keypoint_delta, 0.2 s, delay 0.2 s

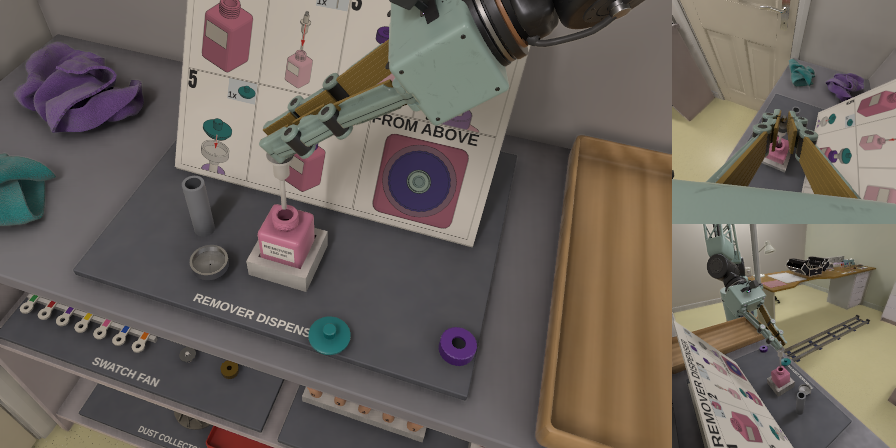R -51 420 483, -78 62 6, 8 0 100, 14. Camera 668, 1 76 65, 100 -1 0

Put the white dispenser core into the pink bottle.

R501511500500500504499500495
